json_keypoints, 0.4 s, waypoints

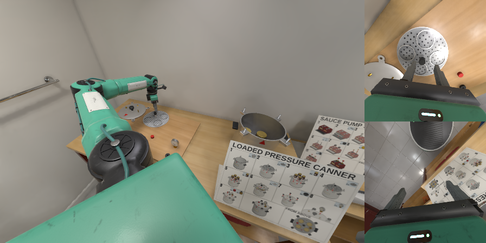R 397 -148 1146, 0 0 -100, 0 100 0, 110. L 337 822 925, 0 -1 -100, -22 -97 1, 48. Base. Head 57 41. Camera 99 74 1454, 41 63 -66, 84 -54 0
{"right": {"points": [397.0, -147.4, 1266.1, 396.8, -212.6, 1146.2, 396.8, -82.6, 1146.0]}, "left": {"points": [337.6, 823.2, 1044.7, 329.7, 788.9, 925.1, 344.9, 855.0, 924.4]}, "base": [0.0, 0.0, 0.000], "head": [0.999, 0.719]}

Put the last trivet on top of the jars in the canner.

{"right": {"points": [397.3, -148.4, 1265.9, 397.2, -213.4, 1145.9, 397.1, -83.4, 1145.9]}, "left": {"points": [331.4, 832.9, 1032.7, 323.4, 799.2, 912.9, 338.6, 865.2, 912.5]}, "base": [0.2, 0.0, -0.001], "head": [0.997, 0.720]}
